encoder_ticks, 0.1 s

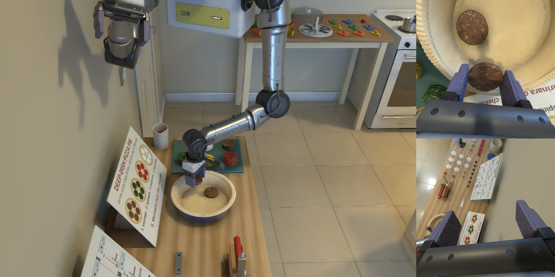R joints 64 -11 -21 95 16 -110 -18, 609 22 727, 64 31 -70, 69 -63 35, 94. L joints 11 14 -47 83 18 -81 123, 368 95 92, 0 0 -100, 98 -18 0, 54. Torso joints 747. Base. Camera 1296 525 1044, -74 -30 -60, -39 92 1
2771,1921,1804,3125,2228,793,1845,94,2174,2210,1509,2992,2250,1129,3448,54,747,0,0,2048

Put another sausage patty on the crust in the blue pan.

2771,1921,1804,3125,2228,793,1845,94,2174,2200,1508,2948,2245,1164,3438,53,747,0,0,2048
